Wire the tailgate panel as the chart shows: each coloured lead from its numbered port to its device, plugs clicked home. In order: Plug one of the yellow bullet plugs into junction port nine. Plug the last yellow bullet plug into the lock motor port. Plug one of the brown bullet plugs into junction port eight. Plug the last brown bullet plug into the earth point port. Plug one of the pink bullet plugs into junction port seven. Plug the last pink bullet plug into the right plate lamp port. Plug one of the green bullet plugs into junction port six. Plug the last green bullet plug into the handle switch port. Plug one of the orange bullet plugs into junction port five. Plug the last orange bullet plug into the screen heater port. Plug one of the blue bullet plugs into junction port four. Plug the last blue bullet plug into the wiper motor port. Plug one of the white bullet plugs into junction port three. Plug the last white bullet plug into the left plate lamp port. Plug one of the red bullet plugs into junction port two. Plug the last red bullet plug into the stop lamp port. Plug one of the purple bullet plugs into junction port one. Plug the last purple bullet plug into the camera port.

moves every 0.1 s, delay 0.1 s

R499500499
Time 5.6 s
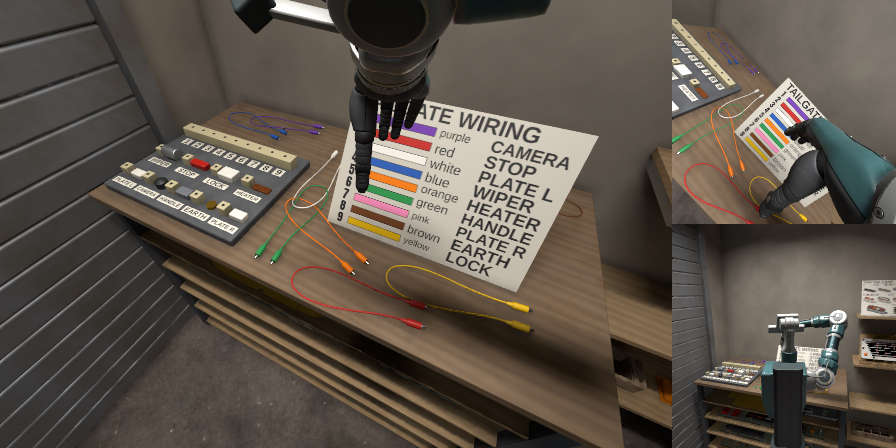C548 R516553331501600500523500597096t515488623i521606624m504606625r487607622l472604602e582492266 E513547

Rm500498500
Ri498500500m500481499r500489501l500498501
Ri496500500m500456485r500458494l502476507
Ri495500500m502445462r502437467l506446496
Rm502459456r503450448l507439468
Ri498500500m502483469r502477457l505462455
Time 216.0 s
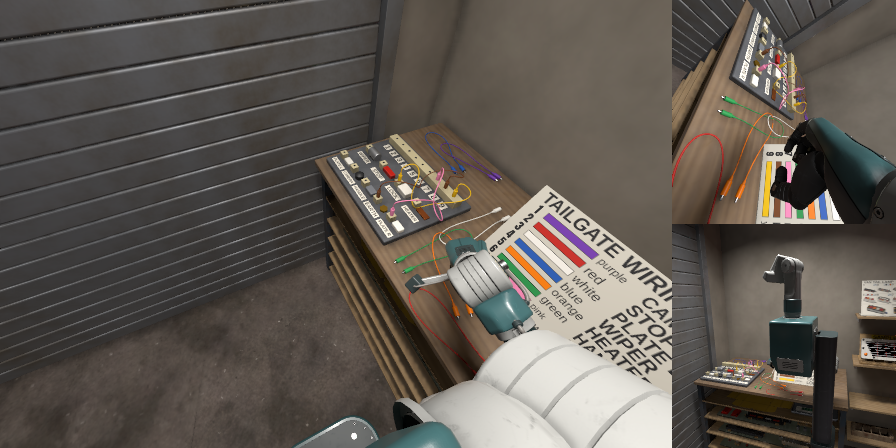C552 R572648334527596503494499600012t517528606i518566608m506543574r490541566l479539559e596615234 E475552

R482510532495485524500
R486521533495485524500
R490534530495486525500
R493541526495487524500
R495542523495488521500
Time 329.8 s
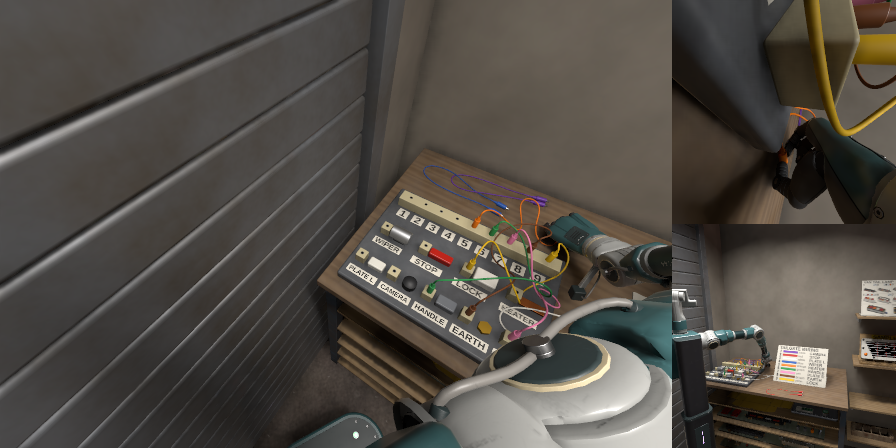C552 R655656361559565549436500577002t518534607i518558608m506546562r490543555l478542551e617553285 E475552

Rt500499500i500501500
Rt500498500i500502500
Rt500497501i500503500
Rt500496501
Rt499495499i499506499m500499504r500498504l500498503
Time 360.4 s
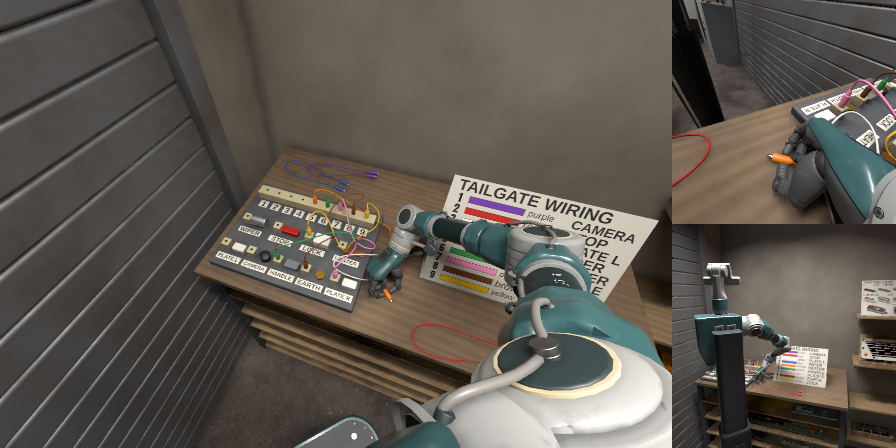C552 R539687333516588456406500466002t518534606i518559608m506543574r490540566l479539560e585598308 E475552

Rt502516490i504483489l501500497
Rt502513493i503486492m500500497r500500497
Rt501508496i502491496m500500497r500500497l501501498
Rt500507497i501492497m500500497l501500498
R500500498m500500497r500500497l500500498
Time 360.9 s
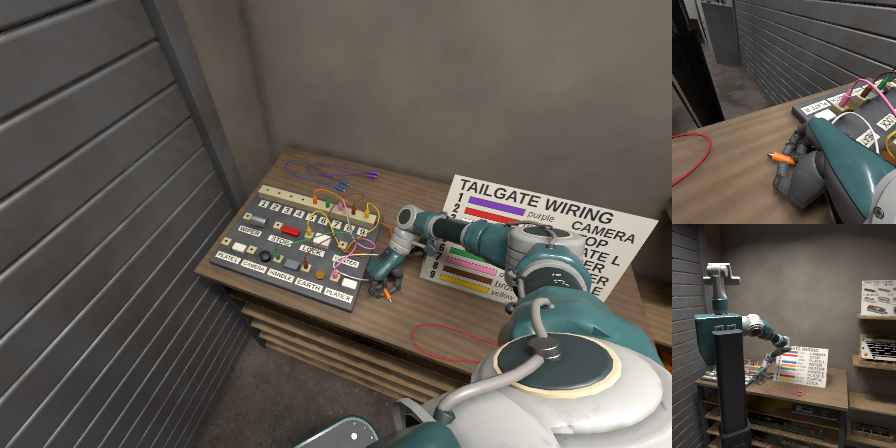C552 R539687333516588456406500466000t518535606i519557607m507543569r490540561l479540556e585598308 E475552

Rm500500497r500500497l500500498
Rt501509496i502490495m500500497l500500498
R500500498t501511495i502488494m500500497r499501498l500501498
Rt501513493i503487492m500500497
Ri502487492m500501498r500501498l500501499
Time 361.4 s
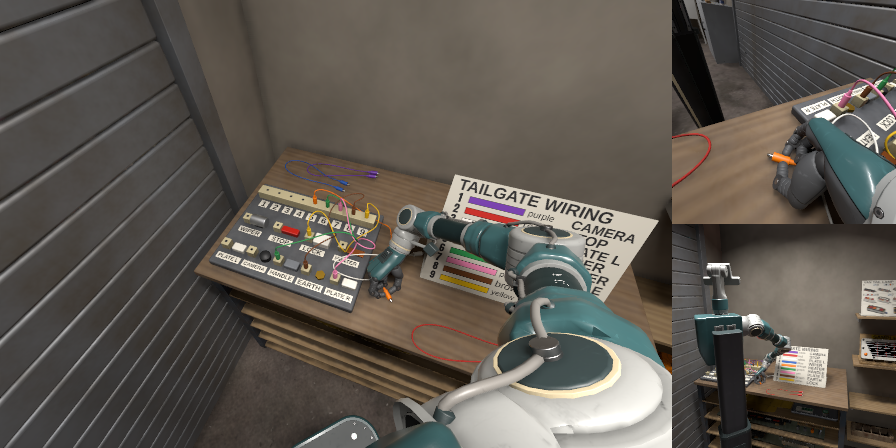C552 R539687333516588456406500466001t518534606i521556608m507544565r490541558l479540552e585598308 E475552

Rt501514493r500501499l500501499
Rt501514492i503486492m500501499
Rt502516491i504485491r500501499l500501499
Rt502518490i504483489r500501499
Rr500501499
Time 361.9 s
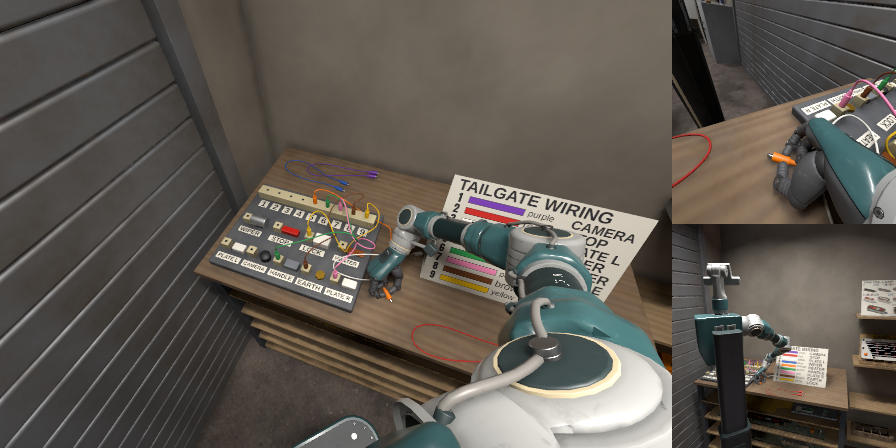C552 R540687333516588456406500466001t518535606i519556608m507545563r490542556l478542551e585598308 E475552

Rr499501500
hold
hold
hold
hold
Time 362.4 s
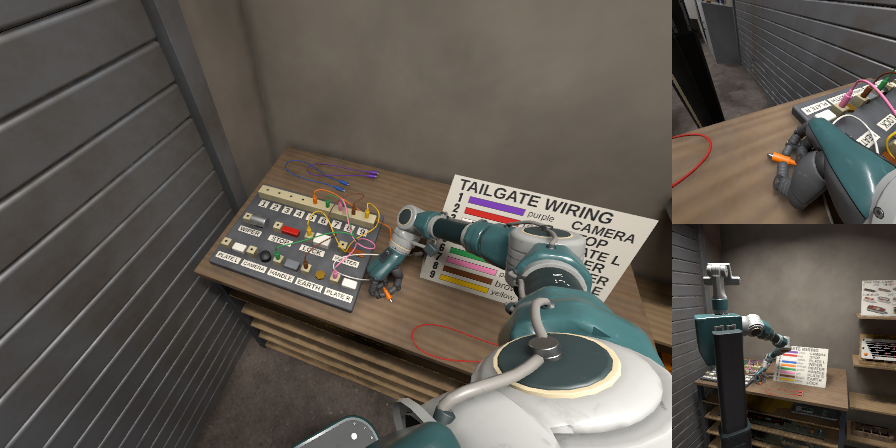C552 R540687333516588456406500466001t518535606i519556608m507545563r490543556l478542551e585598308 E475552

hold
R499491500
R499481502
R499468505501501500500t502516491i504484490
R498461507503504501500t501511494i502488494r500501499e518476501
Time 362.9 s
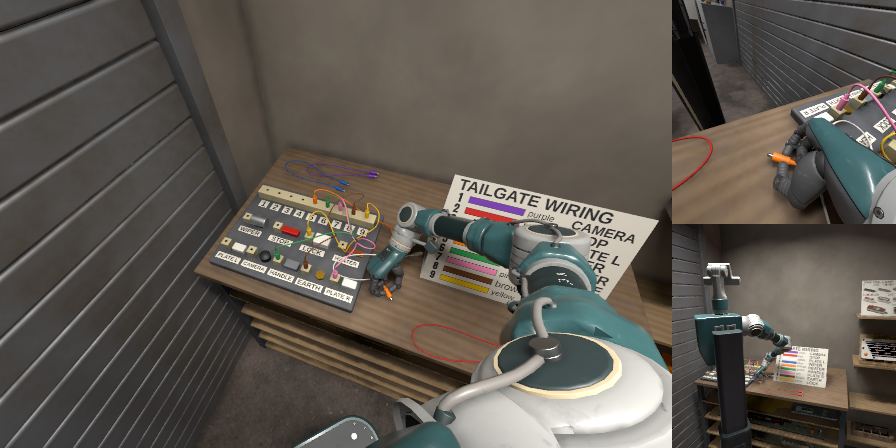C552 R539683333516588456406500466001t518535606i519556608m507545563r490543556l478542551e588594308 E475552

R496454511508510502500t501508496i502491496
R494452514512517503500t501509496i501490495
R492453516516521503500i498492495
R491457516518523503500t502511494i500490494
R490463515519523501500t502513493i501488493
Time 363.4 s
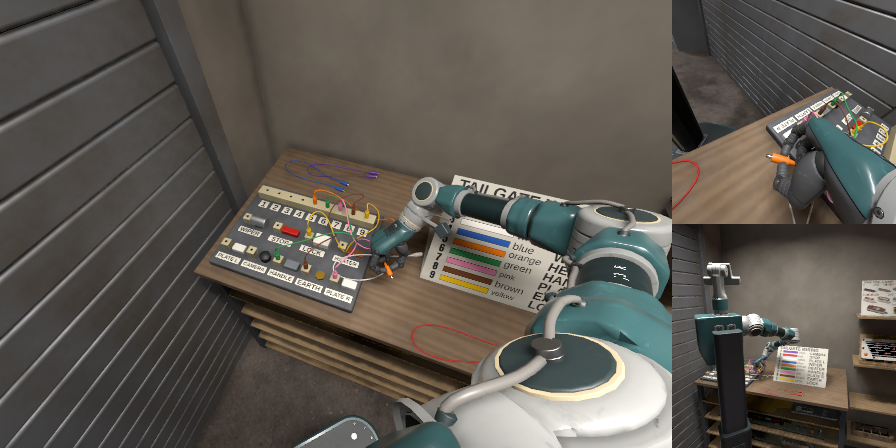C552 R536660342504596472400501491001t518534607i520556608m507545563r490543556l478542551e604576301 E475552

R490467515519523499500t502515492i502487492
R489472514519522498500t502516491i502486491
R488477512519521497500t503518489i504484489
R488483510517518496500t502518489
R488486508515516495500
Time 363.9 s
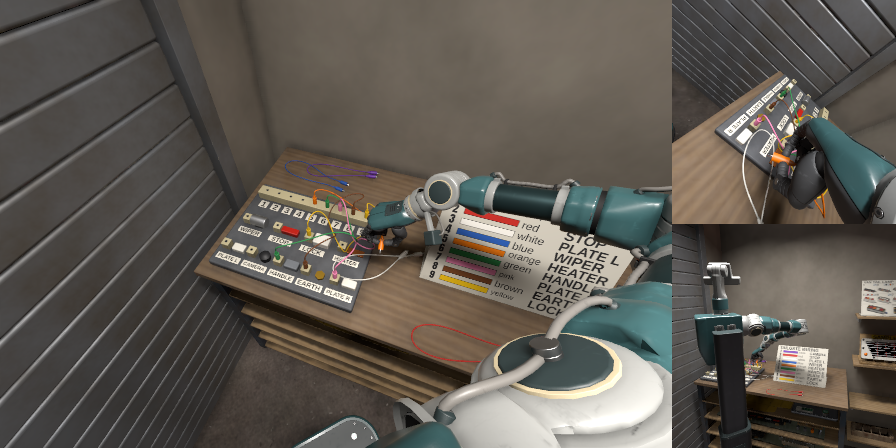C552 R531646351503600505405501530001t518535606i519556608m507545563r490543556l478542551e611564296 E475552

R489490508515515494500t501514492i503486491
R488492508516516492500t501511494i502489494m500501499
R487494509516517491500t501513493i502487492
R486495511517518489500t501515492i503486491
R485496513518519487500t502517490i503484489m500500501
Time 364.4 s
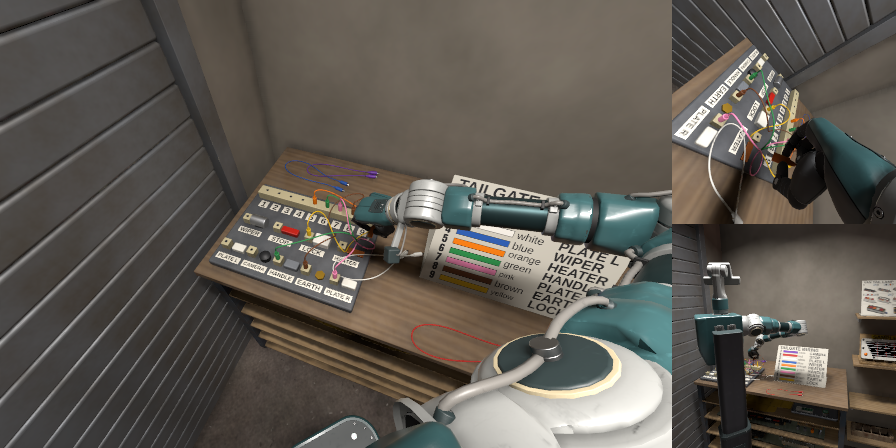C552 R526641357520594529417501555001t518534606i520556608m507546562r490543556l478542551e607572299 E475552

R484499513518520485500t502518489i502483488
R484501513517520484500
R484505512515520482500e449545523
R484509511514521481500
R484515508512520481500
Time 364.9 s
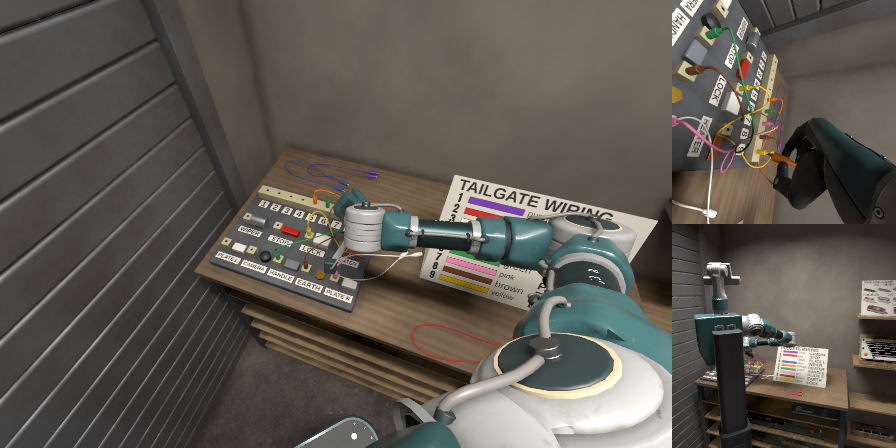C552 R518641365559570540444500583001t518535606i519556608m507546563r490543556l478542551e585595310 E475552

R484521506510518481500
R487526503508515482500
R489529502506512485500
R494528500504508490500
R497522500502504495500
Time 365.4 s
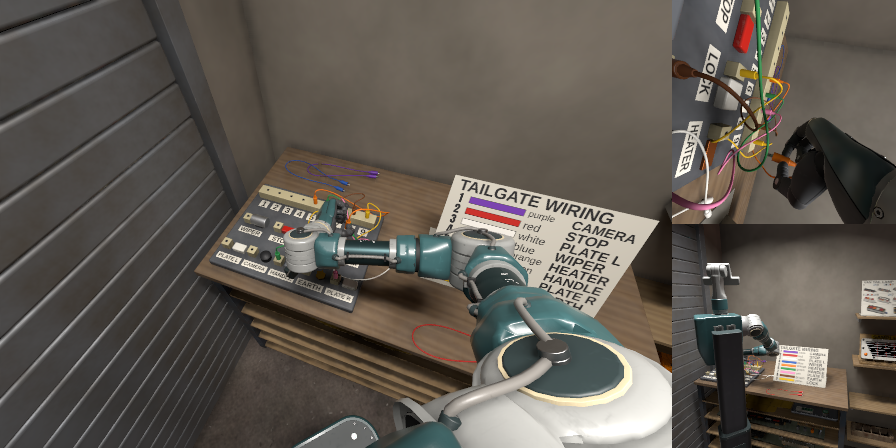C552 R514652367582548531465500593001t518535606i519556608m507546563r490543556l478542551e561609312 E475552

R500515499i504484489
R500508499500500499500t502513493i503487492m500500499
R499504498t501509496i502491495
hold
hold
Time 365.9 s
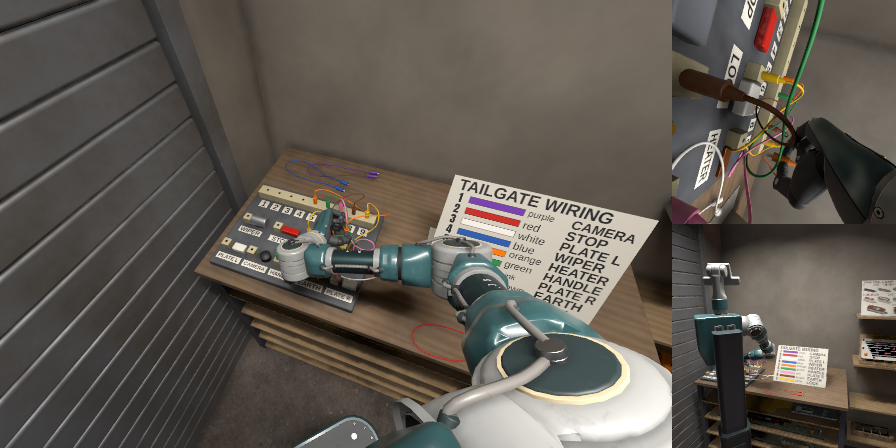C552 R513657368584545530467500594001t518534606i519556608m507546562r490543556l478542551e558611311 E475552

R500499499m500500501
hold
hold
hold
R500499498
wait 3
R498505499503500500500
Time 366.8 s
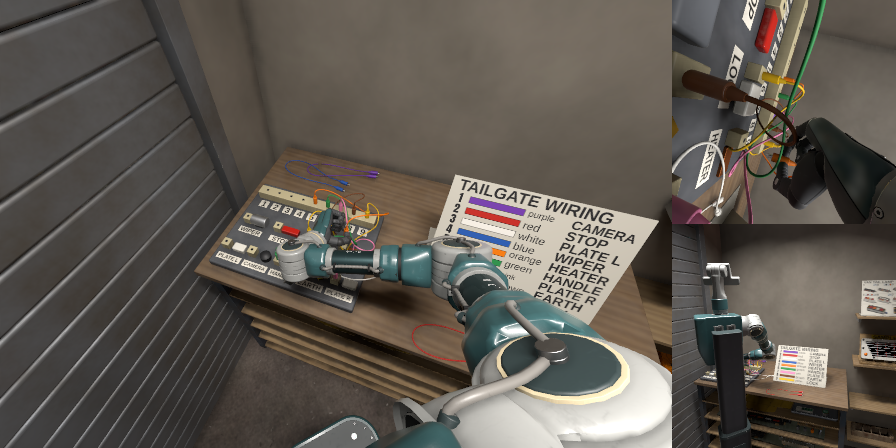C552 R514657367584545530466500594001t518534607i519556608m507546563r490543556l478542551e558610311 E475552

R496511499506500499500
R495516499508500498500
R495517499508500498500e486506497
R497516499506500499500
R499512499
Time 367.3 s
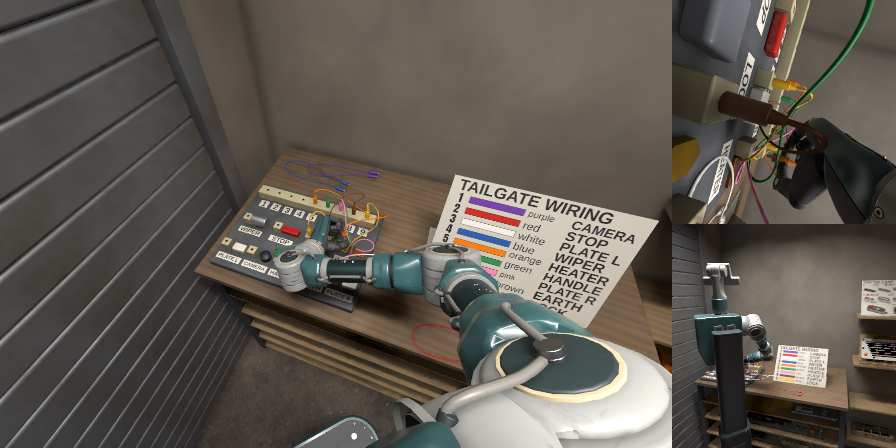C552 R512664368585540534466491594001t518534607i519556608m507546563r490543556l478542551e553614310 E475552

R500509499
R500507499
R499507499
R499507498
R499505498t501511494i501489494
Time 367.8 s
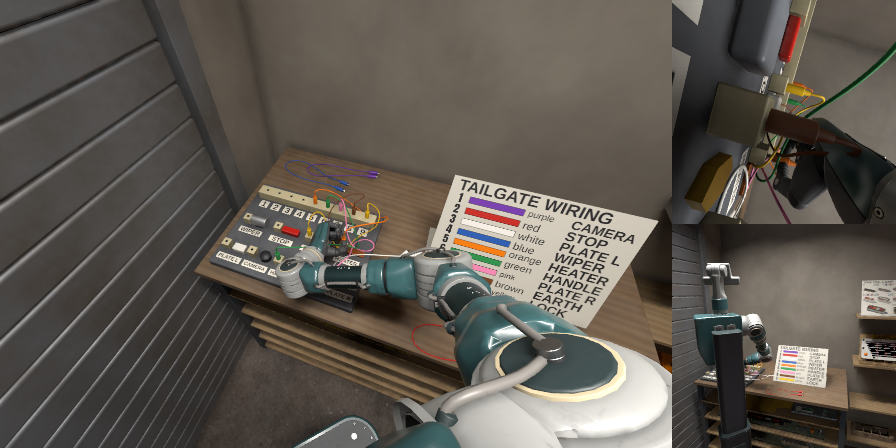C552 R512668368585539535467489594001t517534607i519556608m507546563r490543556l478542551e551615309 E475552

Rt502513494i502488493
Rt503514492i503486491
Rt503516491i503485490
Rt504518489i504482488
R500502498501500501500
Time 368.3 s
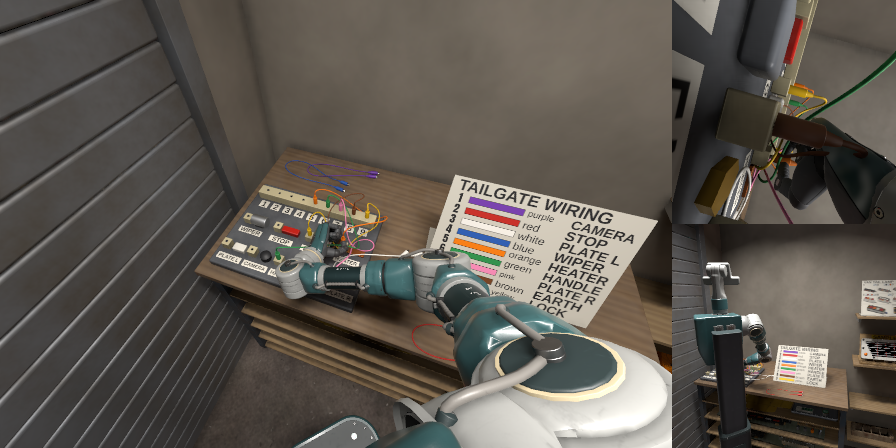C552 R512669368585539535466489594001t516535606i519556608m507546563r490543556l478542551e551615309 E475552

R500503497502500502500
R500505497502500503500
R500507498502499502500
R500508498
R500509498
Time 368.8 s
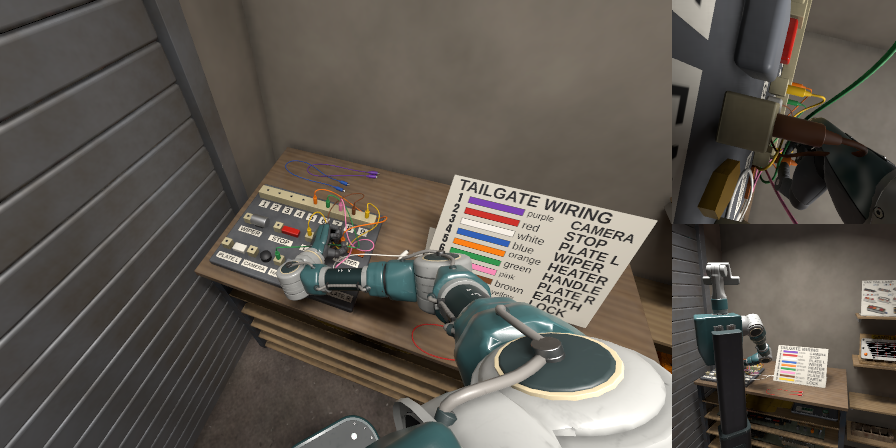C552 R512670369583541537466485593001t515535606i518556608m507546563r490543556l478542551e552616308 E475552

R500509497
R500508498
hold
hold
R500505498t505518490i504483488
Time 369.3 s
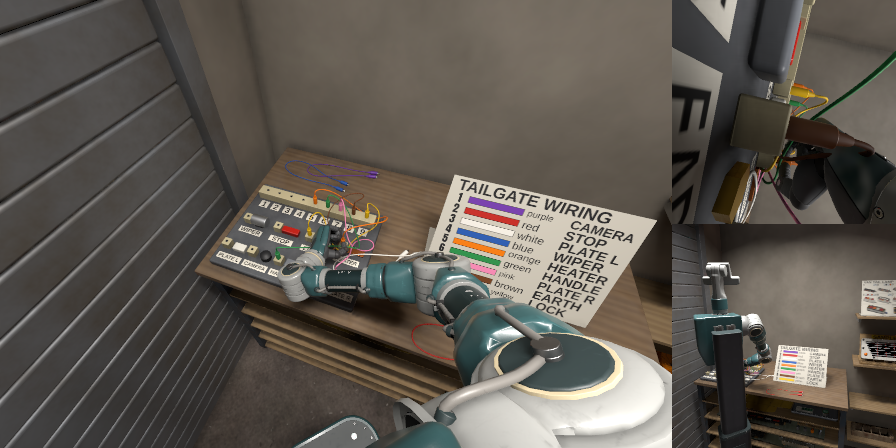C552 R511671369583542537466485593001t514535606i518556608m507546563r490543556l478542551e551616308 E475552

R500503498500500500500t505512494i503488492m500499502r500499502l500499501
R499501498t504502499i501500497m500499506r500498506l501499503
R499499498t503494501i499508499m500498508r500499506l501498507
R499498498t503493502i499510500r500498508l500499504
R498496498t502492502i499509501m500500503
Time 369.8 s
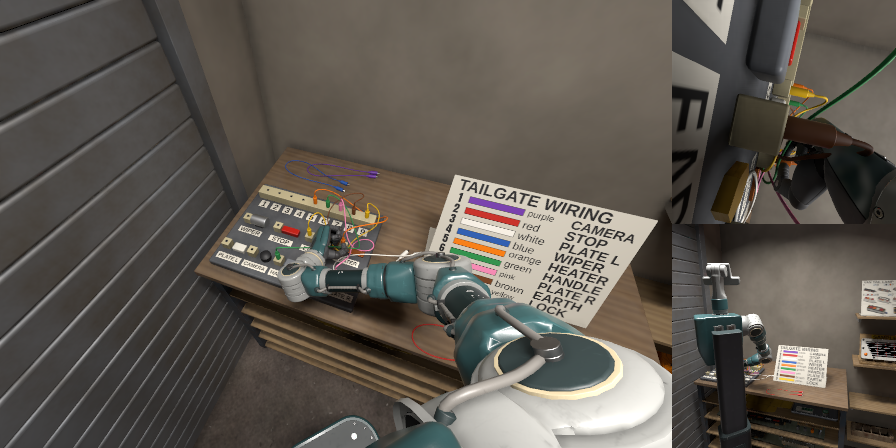C552 R511671368583542537466485593008t517530607i518563607m507543570r490541562l478540556e552616307 E475552

R498493498t501497500i500503501m500500504l500500502
R497490497t500500499
R494483497i500499500
R492475496500501501500l501500501
R491463496498504506500e503489510
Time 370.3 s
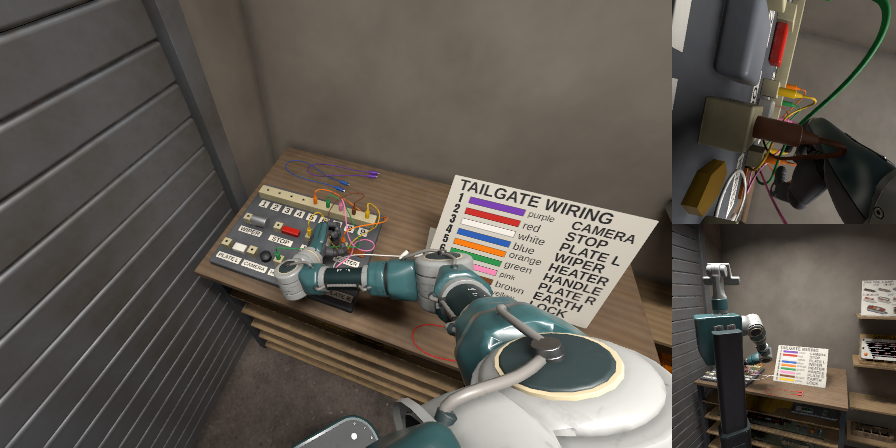C552 R509664367583542537467485593012t518528607i518566608m507543574r490540566l478540558e552615309 E475552

R492453497495508511500e505486513
R494446499493512516500l500499501
R498447498493514520500
R503457497494513519500
R506469495496511516500e506502497
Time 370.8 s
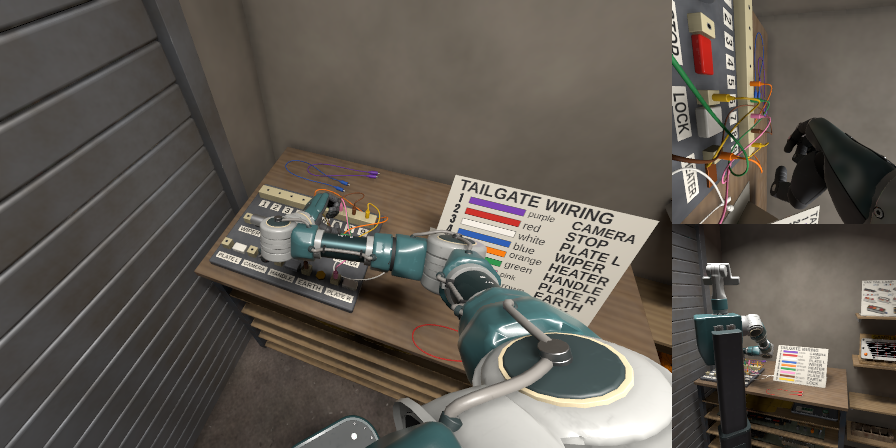C552 R507641366572568516489488599011t518528607i518566608m507543574r490540566l479539559e556609313 E475552

R507475494497509514500e497521480
R513477491498511516500e489539461
R523478486499514519500e483544451
R533481482500516521500e484538450
R539485479501516522500e489530454
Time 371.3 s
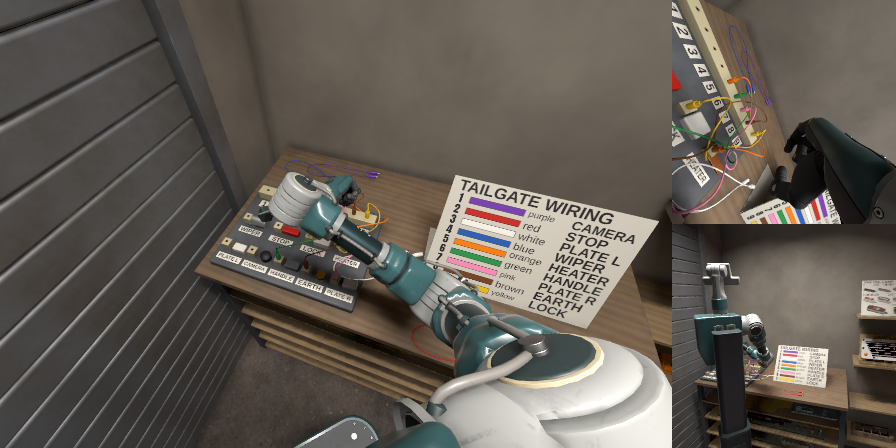C552 R515630360547588500514493599011t518528607i518566608m507543574r490540566l479539559e551625295 E475552

R543489476502517522500e496523458
R544492474504517522500e503518461
R541493475505516520500e508513465
R536494477505514518500
R528495482504512514500
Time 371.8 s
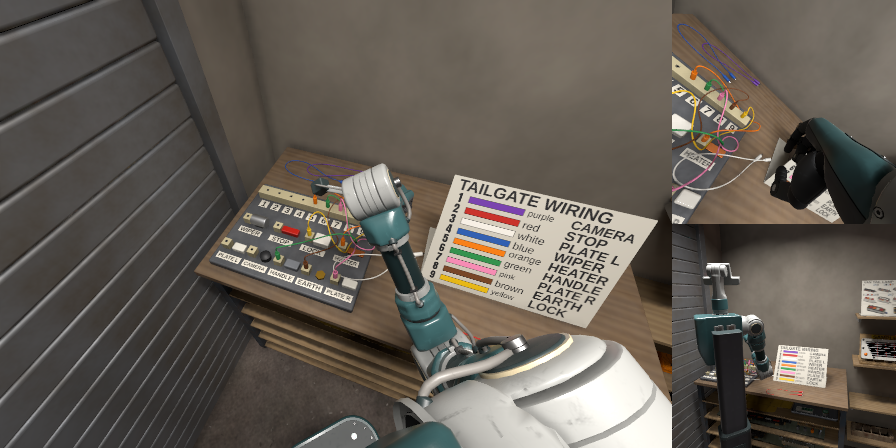C552 R535626349510599497542498591011t518528607i518566608m507543574r490540566l479539559e552634276 E475552

R519497487503509509500
R511498492502505505500
hold
hold
hold
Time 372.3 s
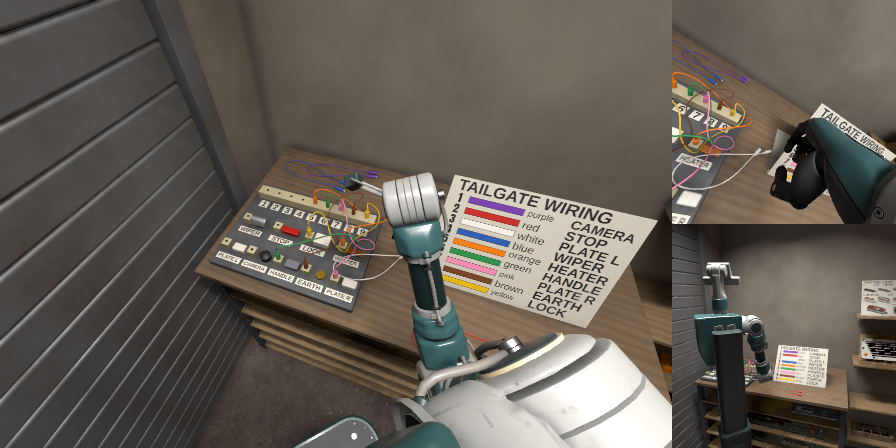C552 R540625345500600500550500587011t518528607i518566608m507543574r490540566l479539559e552635271 E475552

hold
B501501500
B506504505
B515510512
B527517522
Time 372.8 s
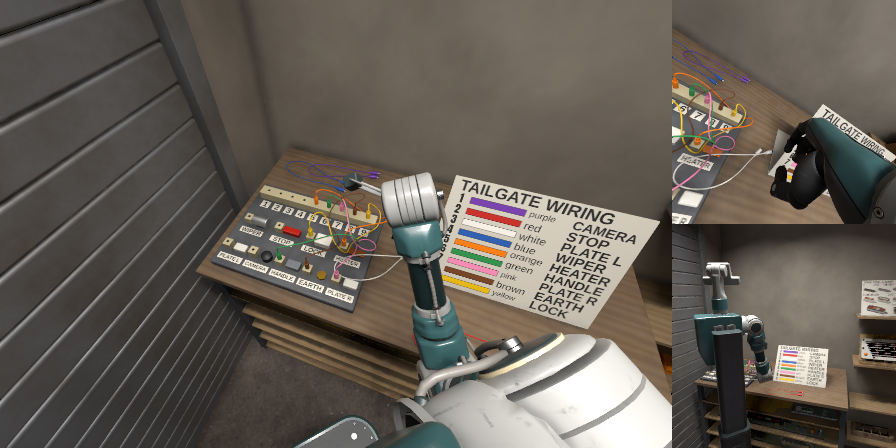C552 R540625346500600500550500587011t518528607i518566608m507543574r490540566l479539559e551636272 E475552

B537524530
B545530537
B549534541
B551535543
B550535542
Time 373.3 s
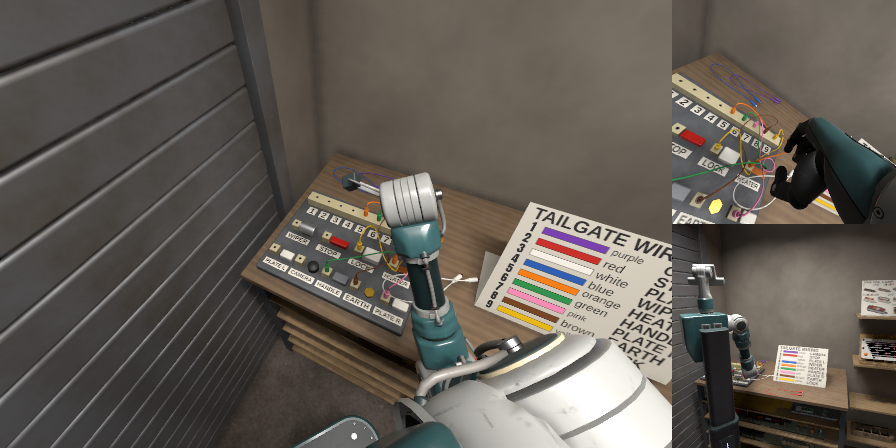C552 R540625345500600500550500587011t518528607i518566608m507543574r490540566l479539559e552635271 E475552

B547532539
B541528534
B533522528
R502499497 B523516519
B512508510
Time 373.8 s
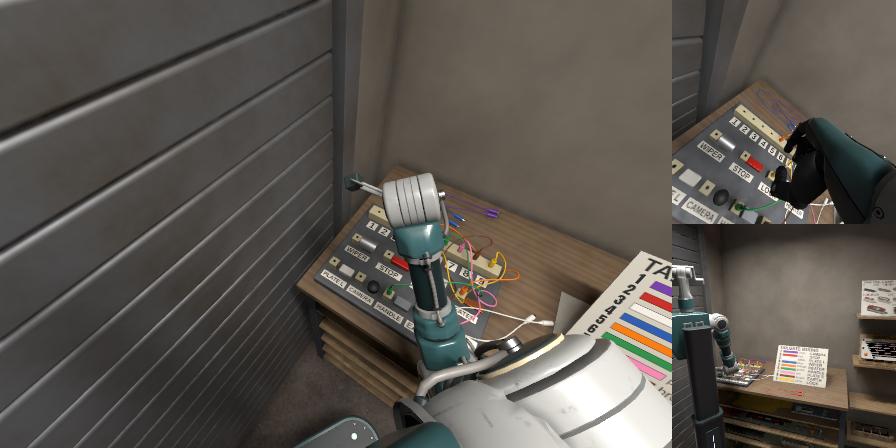C552 R541625345500600500550500587011t518528607i518566608m507543574r490540566l479539559e554635270 E475552

hold
hold
hold
hold
hold
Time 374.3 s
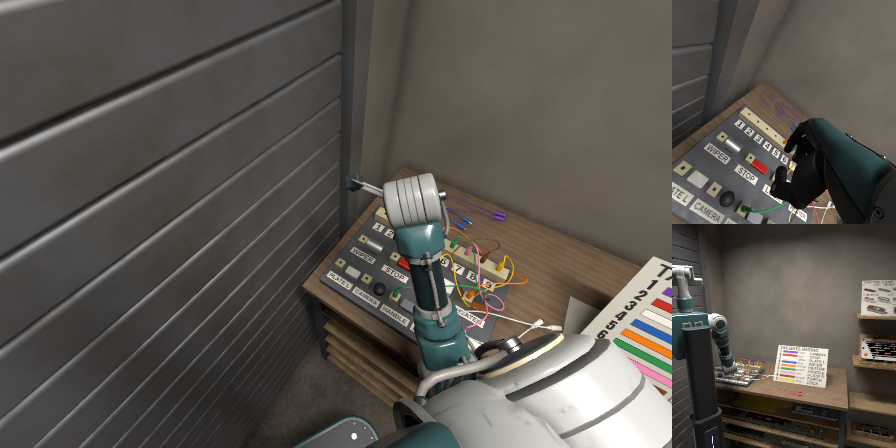C552 R540625345500600500550500587011t518528607i518566608m507543574r490540566l479539559e552635271 E475552

hold
hold
hold
R508503503501501501500
R517506509501501502500
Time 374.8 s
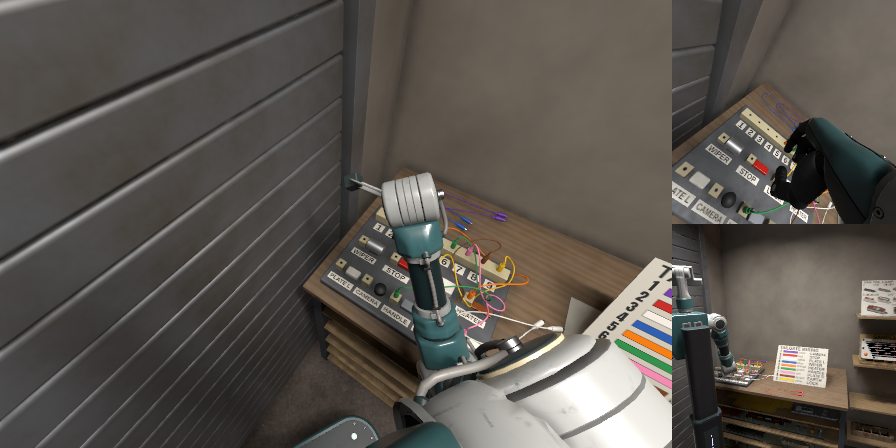C552 R541626346500600500550500586011t518528607i518566608m507543574r490540566l479539559e553635271 E475552

R527511515502502503500
R535513519503503504500
R543517523504504505500
R548519526504504506500
R551520527505504506500
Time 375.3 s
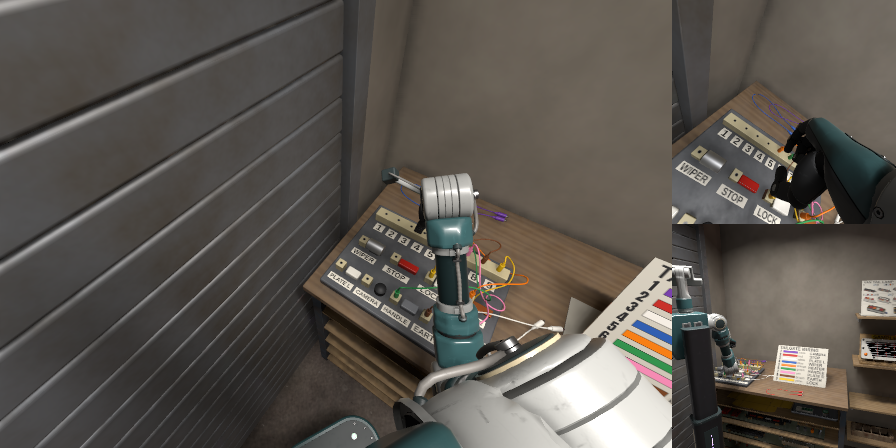C552 R560634357492600504555501584011t518528607i518566608m507543574r490540566l479539559e558635268 E475552

R551520528505504505500e517495502
R551520528505504505500e518494506
R551520528505504505500
R550523527506504505500
R549526527506505505500
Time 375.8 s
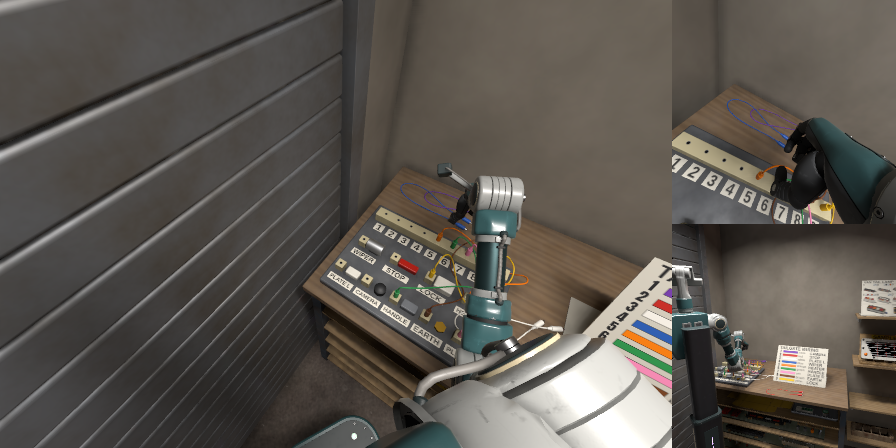C552 R586645372482598512560501580011t518528607i518566608m507543574r490540566l479539559e565632272 E475552

R546532525506505505500
R542537523505504505500
R535541519505504505500
R529541515505504504500
R521539511505504503500
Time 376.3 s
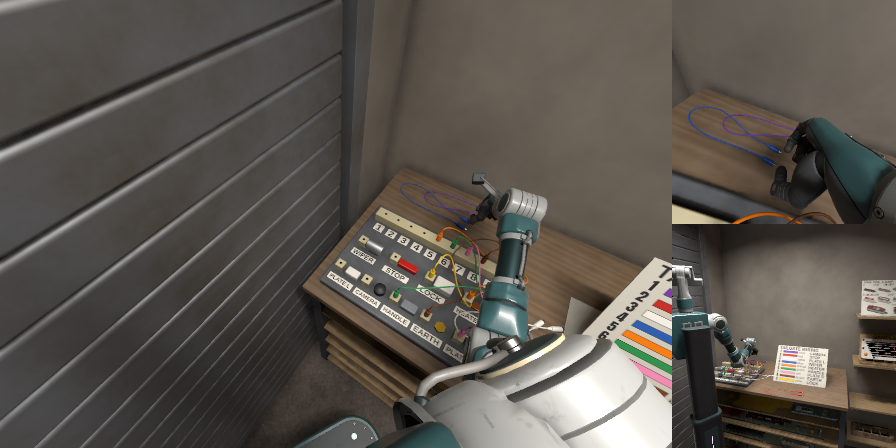C552 R605665384474594521565501576011t518528607i518566608m507543574r490540566l479539559e570628278 E475552

R517533508504503502500
R512526506503502502500
R509518504
R505511502501501500500
R502506500501501500500
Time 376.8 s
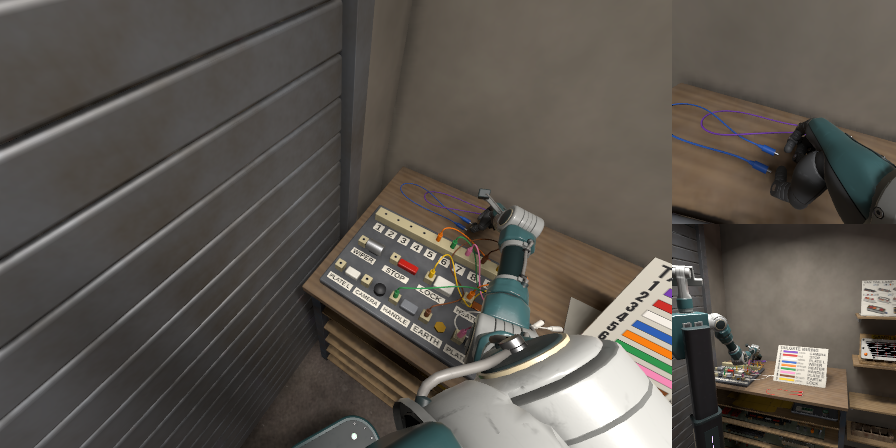C552 R612678387471592526568500574011t518528607i518566608m507543574r490540566l479539559e571626282 E475552

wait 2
R499499499
hold
R499500499
R497503498
R495508497500501500500
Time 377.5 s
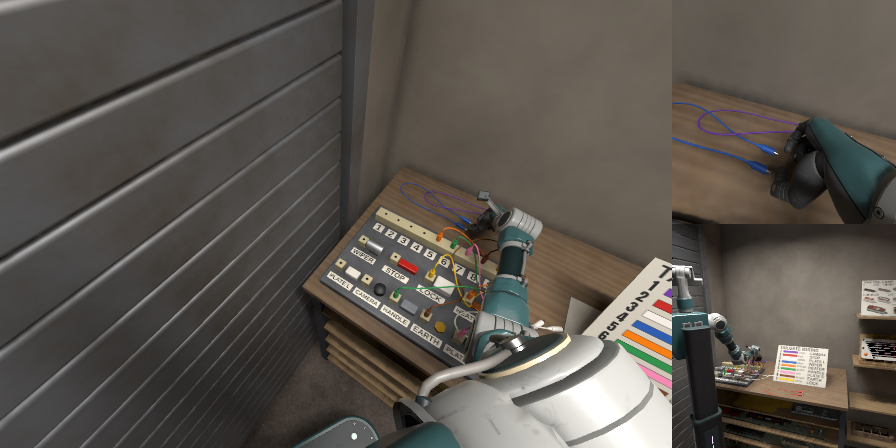C552 R612679387471592527568500573011t518528607i518566608m507543574r490540566l479539559e571626283 E475552

R493513496500502500500
R491516497500502500500
R489514499502502502500
R489512502504501504500
R490507504506501506500
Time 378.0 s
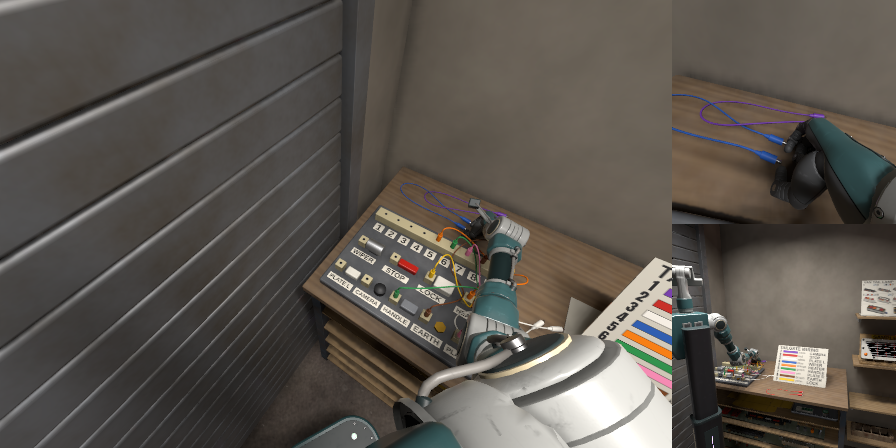C552 R607686387469591530570500571011t518528607i518566608m507543574r490540566l479539559e568627283 E475552

R491503506507501507500
R493502505506500505500
R495502503504500503500
hold
hold
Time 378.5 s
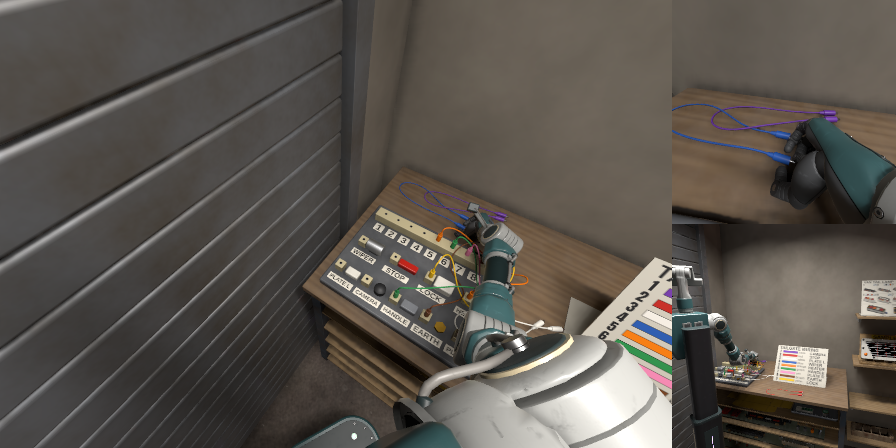C552 R604688390463585537570500571011t518528607i518566608m507543574r490540566l479539559e567627284 E475552

hold
hold
hold
R499500499
R499501499
hold
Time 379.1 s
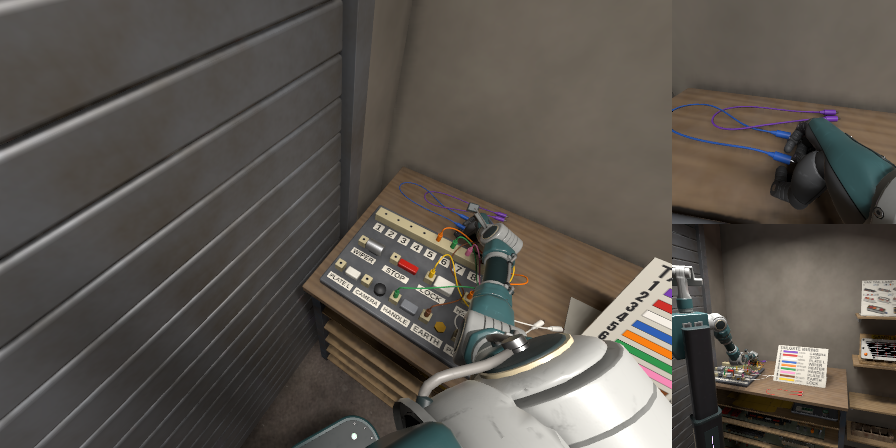C552 R604688391463585537570500571011t518528606i518566608m507543574r490540566l479539559e568627284 E475552

hold
hold
Rt499502500i500498500
R498501499t499505500i500495500
hold
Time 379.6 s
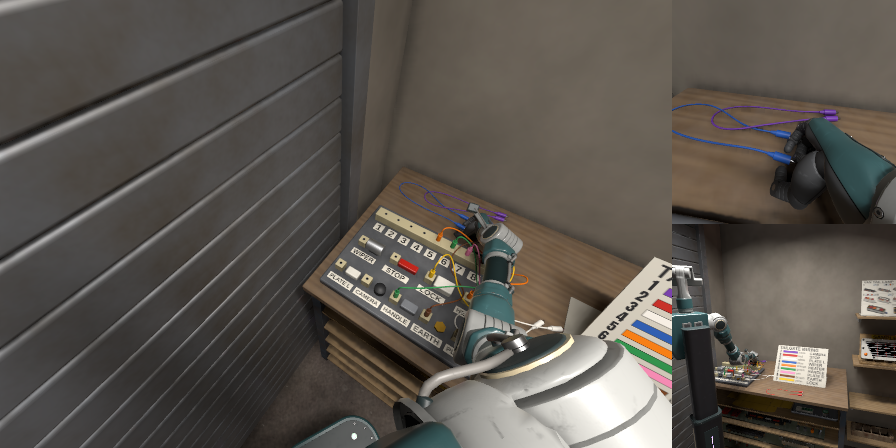C552 R604688391463585537570500571010t518529606i518565608m507543574r490540566l479539559e568627284 E475552

Ri501495500
Ri501495500
Rt500502500i501495500
Ri500495500
Rt500503498i501495497m500500499r500500499
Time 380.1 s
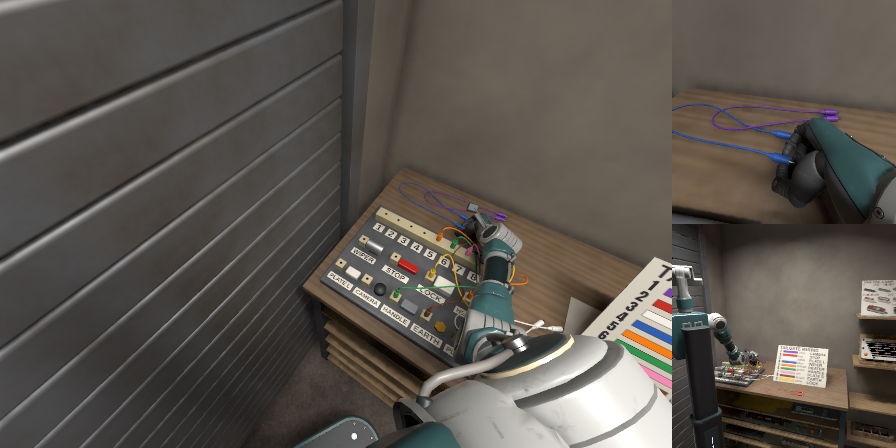C552 R604688391463585537570500571003t518533606i519558608m507543574r490540566l479539559e568627284 E475552

Rt501510494i502490493m500500497r500500497l501501498
Rt501516490i503485489
Rt501515492i502486491m500500497r500500497l501500497
Rt501517492i503484491m500500497r500500497l500500498
Rm500500497l500500498
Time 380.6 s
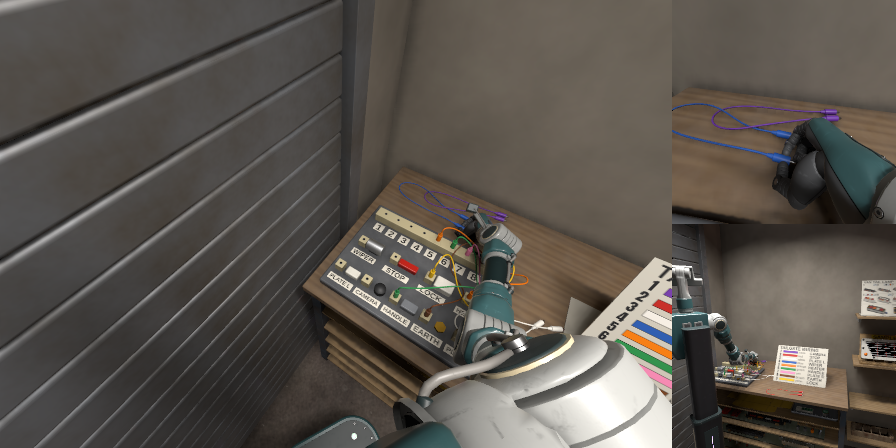C552 R604688391463585537570500571001t518534605i520557607m507543571r490540563l479539557e567627284 E475552

R498500499i502484490m500500497r500500497l500500498
hold
Rt502516491m500500497r500501497l501501498
hold
Rm500500497r500501498l500501498
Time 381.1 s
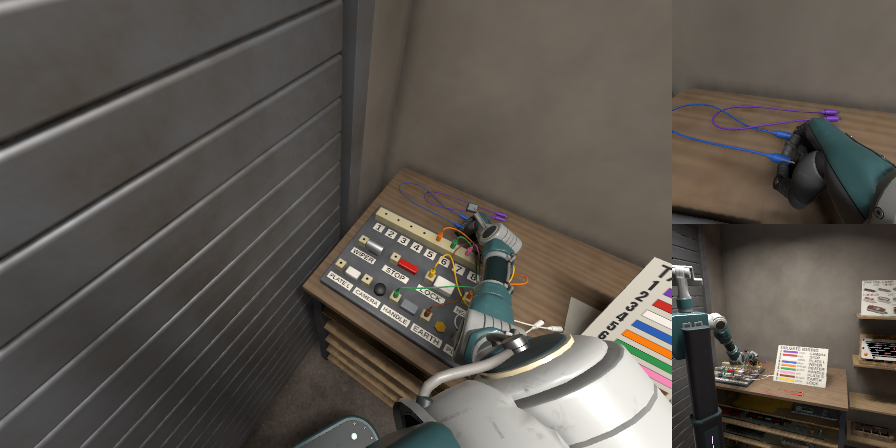C552 R604688391463585537570500571000t518535606i519556608m507544565r490541558l479541553e567627284 E475552

hold
R498499499
R498492499m500501499r500501499l500501499
R497482499
R496469501t501513493i502487492m500501499r500501499l500501499
R494461502500499500500t501508496i501491495m500501498r500501499l500501499
